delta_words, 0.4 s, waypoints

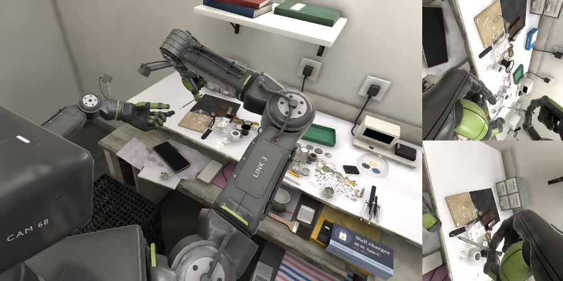R -7 432 672, 39 92 -5, -8 8 99, 0, tips 17 37 106, 19 51 108, 6 44 67, -10 42 59, -22 41 54. L -101 465 649, 96 -28 -9, -29 -86 -43, 12, tips 15 -28 124, 15 -66 125, 6 -44 74, -10 -40 66, -21 -39 60. Camera 1544, 5 67 74, 100 -7 0

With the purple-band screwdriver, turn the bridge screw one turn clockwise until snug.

R right 0t500503499i501497498m500500500r500500500l501499501 L right 6 down 1 away 1 tipaway 1 tipright 3 close 4t500496500i500504500m500500500r500500500l500500500
